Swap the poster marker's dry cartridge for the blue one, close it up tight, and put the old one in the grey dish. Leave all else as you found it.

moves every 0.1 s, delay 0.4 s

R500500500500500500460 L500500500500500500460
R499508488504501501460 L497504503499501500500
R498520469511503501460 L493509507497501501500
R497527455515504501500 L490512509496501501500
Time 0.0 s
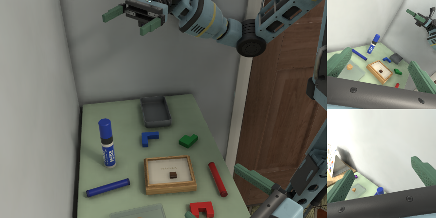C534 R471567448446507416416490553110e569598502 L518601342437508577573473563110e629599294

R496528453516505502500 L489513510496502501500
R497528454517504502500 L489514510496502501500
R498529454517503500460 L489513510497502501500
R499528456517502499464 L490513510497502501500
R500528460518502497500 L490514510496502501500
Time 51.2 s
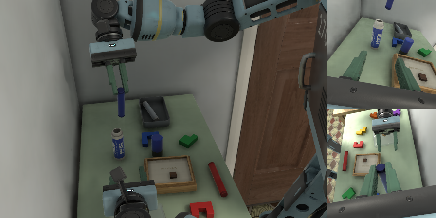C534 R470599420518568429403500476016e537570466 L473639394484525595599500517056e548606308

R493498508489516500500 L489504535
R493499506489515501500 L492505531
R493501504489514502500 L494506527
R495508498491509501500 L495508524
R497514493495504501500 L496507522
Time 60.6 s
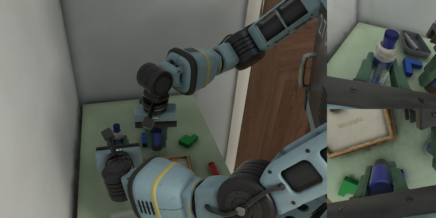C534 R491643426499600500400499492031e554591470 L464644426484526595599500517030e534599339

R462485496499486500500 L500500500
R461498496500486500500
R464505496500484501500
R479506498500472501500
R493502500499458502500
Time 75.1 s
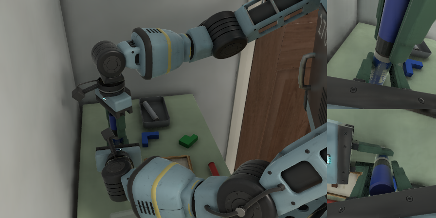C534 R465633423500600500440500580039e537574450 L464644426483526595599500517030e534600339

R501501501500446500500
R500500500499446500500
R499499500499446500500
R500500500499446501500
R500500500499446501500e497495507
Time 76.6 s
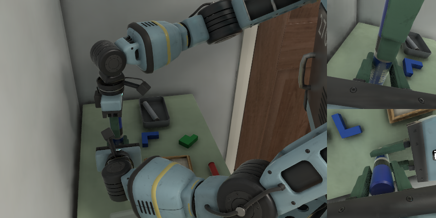C534 R465633423500600500527500404039e534568456 L464644427484526595599500517030e534599339

R500500500500446500500
R500500499499446500500
R500499500499446500500
R500499500499445501500e498494504
R500500500500445501500
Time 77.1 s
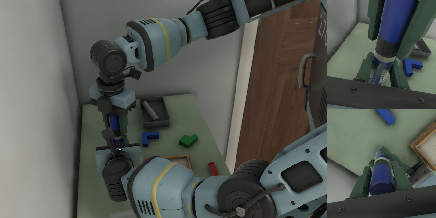C534 R465633423500600501596500473039e533565457 L464644427484526595599500517030e534600339

R500500500500446501500
R500501500499446500500
R499500500499449500500
R500499500500468500500
hold
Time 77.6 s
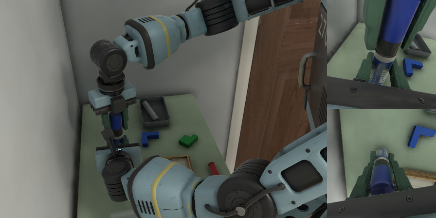C534 R465633423500600500574500567039e532563458 L464644426484526595599500517030e534599339

R500500500
R500501500500500500500
hold
R500500500500500500461
hold
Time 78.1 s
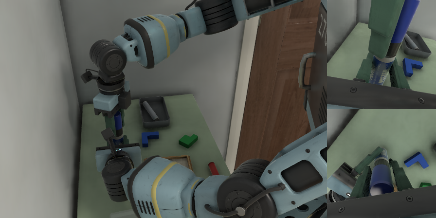C534 R465632423500600500534500594039e532562458 L464644427484526595599500517030e534599339

hold
hold
R500500500500504500500
R500500500500523500500
R500500500500543500500e500501501
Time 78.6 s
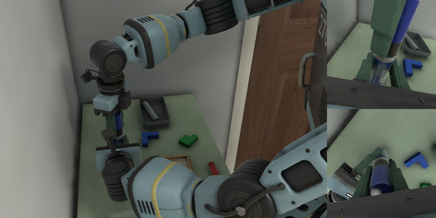C534 R465633423500600500534500594031e532562458 L464644427484526595599500517030e534599339

R500500500500552500500
R500500500501554500500
R500500500501554500500
R500500500500554500500
R500500500500554500500
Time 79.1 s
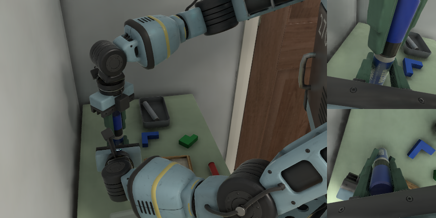C534 R465633423500600500577500564031e532563458 L464644426484526595599500517030e534599339

R500501500501555499500e500501498
R500501500501555499500
R500500500501554500500
R500500500500554500500
R500501501500555499500
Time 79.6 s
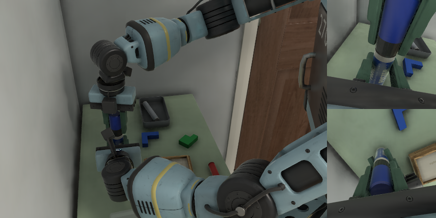C534 R465633423500600500595500469031e533565457 L464644426484526595599500517030e534600339

R500501500501555499500
R500501500501554499500
R500501500501554500500e501502498
R501501501501554500500
R501501501500554499500
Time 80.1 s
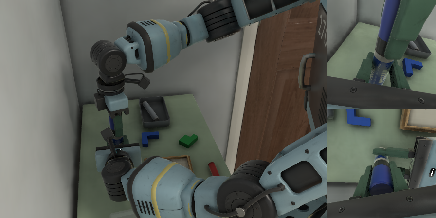C534 R465633423500600500523500403031e534568456 L464644426484526595599499517030e534600339

R500501500500555499500
R500501500501555499500
R500501500500554499500
R501501500500554499500
R501501500500554499500e502502497
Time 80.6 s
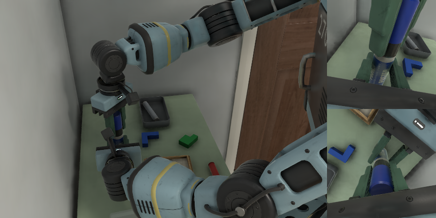C534 R465633423500600500430500429031e535570455 L464644427484526595599499517030e534600339

R501501500500555499500
R501501500500555499500
R501501500500554499500
R501501500500550499500
R501501500500532499500
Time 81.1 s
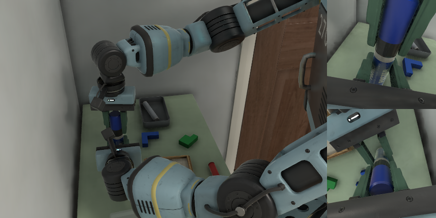C534 R465633423499600500403500522031e536572453 L464644427484526595599500517030e534599339

R501501500500512499500
hold
hold
R501501500500499499514
R501501500500499499508
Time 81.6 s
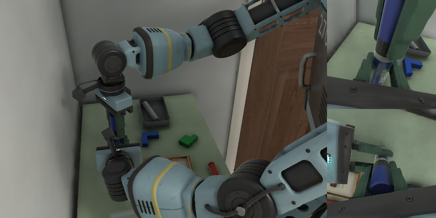C534 R464633423499600500439500580031e537574450 L464644427484526595599500517030e534599339

hold
hold
R499499500500496500500
R500500500499478501500
R500500500499458501500e498496508
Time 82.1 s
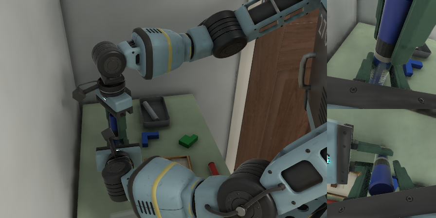C534 R465633423500600500439500579039e537574450 L464644426484526595599500517030e534599339

R500500500499448500500
R499499500500446500500
R500500500500446500500
R500500501499447500500
R500500501499447500500
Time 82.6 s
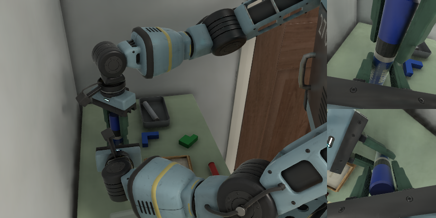C534 R465633423500600500408500538039e536572452 L464644426483526595599500517030e534599339

R500500500499446500500e497495506
R500499499499446501500
R500500500499446501500
R500499500500446500500
R500499500500447500500
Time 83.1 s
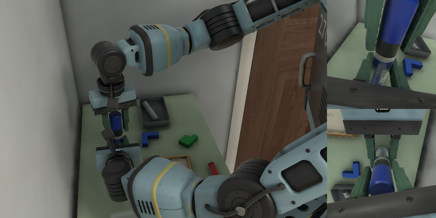C534 R465633423500600500418500442039e535570454 L464644427484526595599500517030e534599339

R500500500499447500500
R500501500499446500500e498493503
R500500500500446501500
R500499500500446501500
R500500500499446500500
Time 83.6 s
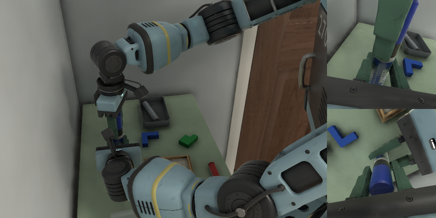C534 R465633423500600500505500400039e534568456 L464644426484526595599500517030e534600339

R499500500499447500500
R499500500500447500500
R500500500500446500500
R500500500500446501500
R500500501499446501500e498494504
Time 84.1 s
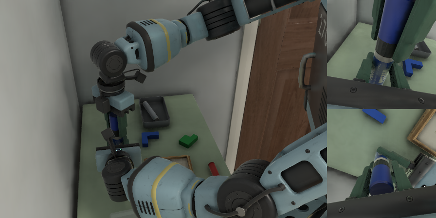C534 R465633423500600500587500451039e533566457 L464644427484526595599500517030e534600339

R500500500499446500500
R500499500500447500500
R500500499500447501500
R500500500499450501500
R500500500500468500500
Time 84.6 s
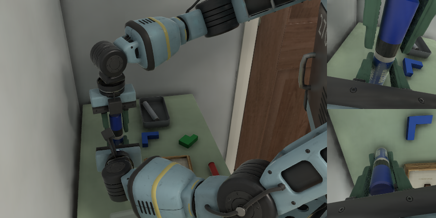C534 R465633423500600500588500547039e532563458 L464644427483526595599500517030e534599339

hold
hold
R500500500500500500500
hold
hold
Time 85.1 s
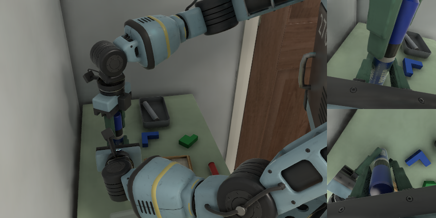C534 R465633423500600500539500592039e532563458 L464644427484526595599500517030e534599339

R500500500500500500461
hold
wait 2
R500500500500504500500
R500500500500522500500
R501501500500542500500
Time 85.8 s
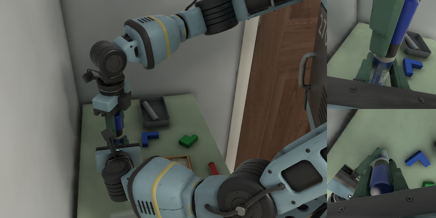C534 R465633423500600500538500592031e532563458 L464644426484526595599500517030e534599339

R501501500500552500500e500501501
R500500500500553499500
R500501500500553499500
R500501500501553500500
R500501500501553500500
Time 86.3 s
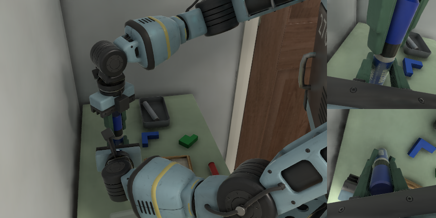C534 R465633423499600500579500561031e532563458 L464644426484526595599500517030e534599339

R500501500500553499500
R500501500500553499500
R500501500501554500500
R501501500501554500500e501503501
R500501500500553500500
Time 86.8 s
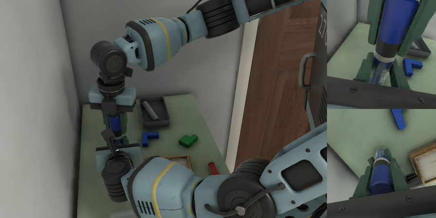C534 R465633423500600500594500467031e533565457 L464644426484526595599500517030e534599339

R500501501500553499500
R500501500500553499500
R500501500501553499500
R500501500501553499500
R500501501501553500500
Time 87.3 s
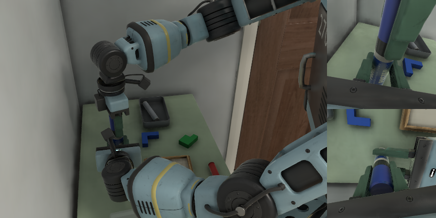C534 R465633423500600500523500403031e534567456 L464644427484526595599500517030e534599339

R500501501500554500500e502503500
R500502501500554499500
R501502501501553499500
R501502500501553499500
R501502501500553499500
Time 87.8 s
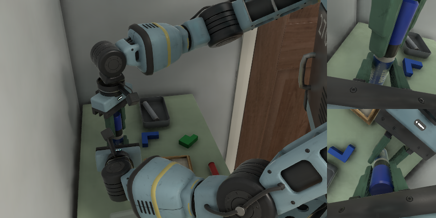C534 R465633423500600500431500427031e535570455 L464644427484526595599500517030e534599339

R501502501500553499500
R501502501500550499500
R501502500500532499500
R501502500500513499500
hold
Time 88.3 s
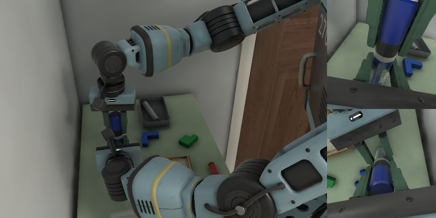C534 R465633423499600500402500517031e536572453 L464644427484526595599500516030e534599339

hold
R501502501500501499529 L499500501500498500530
Re498498502
L499500500
hold
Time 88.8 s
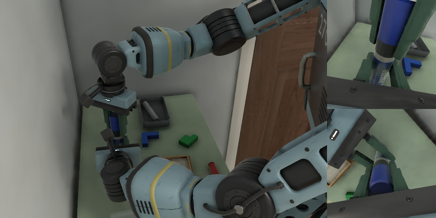C534 R465633423499600499410500544031e537573452 L464644426485526595599500515030e534599339

R499495500500500501500 L500499496
R498477500500500503500 L503494479
R499458500499500506500 L506487461499500500500e514513453
R505453501499497510500 L508478455496500500500e511508441
R514460503499493511500 L508471458492500499500e505500441
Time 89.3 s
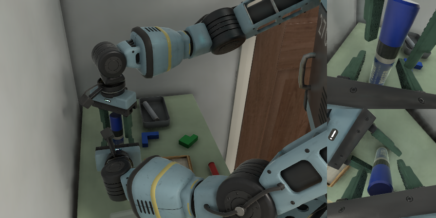C534 R465633423500600499410500544060e536573453 L464644426484526595599500517060e534600339

R521471505499490512500 L508467463489500498500e498491445
R524479505500488513500 L507468468489500498500
R526482505501487513500 L504479480493501499500
R526484504502487512500 L501493493
R516491503501492507500
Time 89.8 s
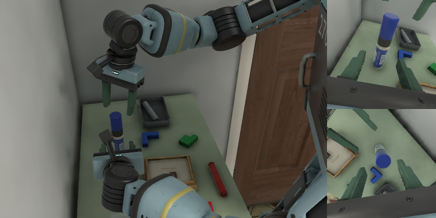C534 R470612424482598497408484537060e542578468 L467631405483537592598500518060e538602310

R505497501
R500500500
hold
hold
hold
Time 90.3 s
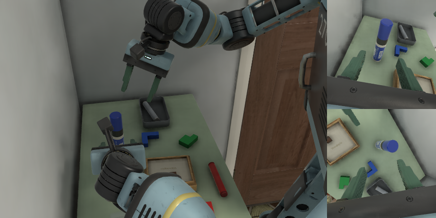C534 R480605426466594494408468521060e550582479 L469626400484542589599500517060e537599303

hold
hold
hold
hold
hold
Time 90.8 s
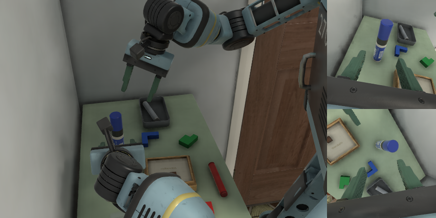C534 R480605426467594494407469521060e550582479 L468626400484542589599500517060e537599303

hold
hold
hold
hold
hold
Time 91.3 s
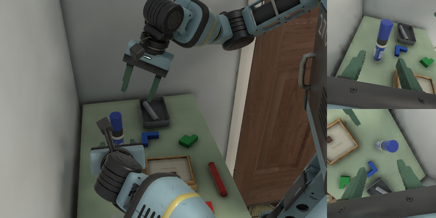C534 R480605426467594494407469521060e550582479 L468626400484542589599500517060e537599303

done
